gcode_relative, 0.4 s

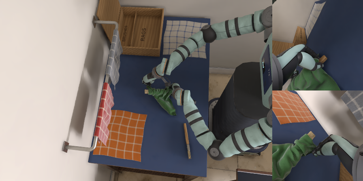R 634 -2 64, -1 0 -100, 98 17 -1, 0, tips 9 38 105, 18 35 103, 5 48 109. L 502 20 22, 30 4 -95, -15 99 0, 10, tips 12 -29 105, 14 -51 105, 4 -51 105. Base. Camera 519 560 1364, 13 -37 -92, -99 -12 -9

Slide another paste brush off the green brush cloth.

T1 G91 G1 X4.2 Y3.2 Z1.2
T1 M100 (thumb) 0.7 7.8 -6.6
T1 M100 (index) -0.5 -4.7 -3.7
T1 M100 (middle) -0.2 -2.5 -2.6
T2 G91 G1 X-3.5 Y-0.8 Z0.7 A0.0 B0.0 C0.0 S0.0
